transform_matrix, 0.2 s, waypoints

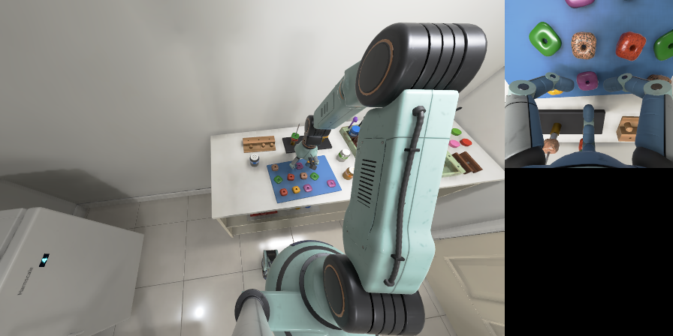R 453 -13 41, 1 0 -100, 37 93 0, 47, tips 0 -32 132, 27 16 133, -28 16 132. Base. Camera 34 211 731, 49 0 -87, 1 -100 0
matrix: -0.927 0.374 0.005 0.453 0.374 0.927 -0.002 -0.013 -0.005 0.000 -1.000 0.041; gripper: 0.047; thumb: 0.000 -0.032 0.132; index: 0.027 0.016 0.133; middle: -0.028 0.016 0.132
base: 0.000 0.000 0.000

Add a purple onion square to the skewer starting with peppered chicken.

matrix: -0.927 0.374 0.004 0.453 0.374 0.927 0.005 -0.016 -0.002 0.007 -1.000 0.024; gripper: 0.048; index: 0.028 0.015 0.132; middle: -0.028 0.016 0.133
